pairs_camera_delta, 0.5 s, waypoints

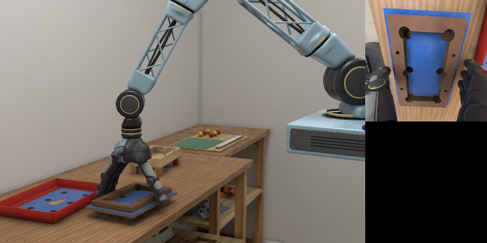R -150 219 1525, 0 99 15, -89 -7 46, 152, tips 0 -100 172, 30 98 174, 0 98 174, -30 98 174. Camera 495, 0 -99 -15

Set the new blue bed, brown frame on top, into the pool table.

position x=+0 y=+13 z=+2 rotation rx=+0.0 ry=+0.0 rz=+0.2 thumb thumb_x=+0 thumb_y=+4 thumb_z=+2 index index_x=+0 index_y=-12 index_z=+4 middle middle_x=+0 middle_y=-12 middle_z=+4 ring ring_x=+0 ring_y=-12 ring_z=+4
